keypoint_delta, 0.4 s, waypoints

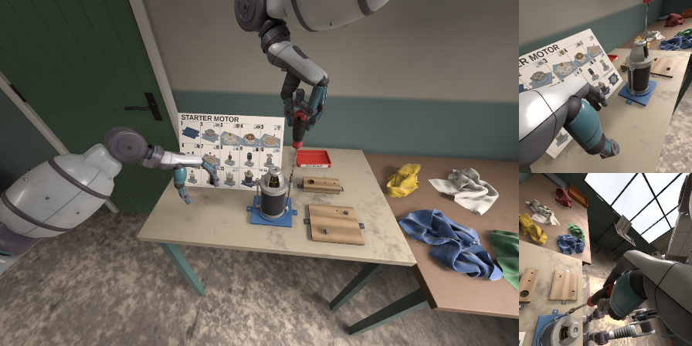R 101 235 438, -3 98 -20, 82 -9 -56, 11, tips 22 37 152, 23 82 155, 9 55 79. L -197 484 433, 23 95 -20, -66 0 -75, 84, tips 22 -6 153, 33 -110 155, 9 -110 154. Base. Camera 611, 0 69 73, 100 0 0

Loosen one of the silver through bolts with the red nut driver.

R491510501523499486511500510t505540483i508459482m500500501 L500500500496500497502500504t500500500i500500500m500500500 B500500500
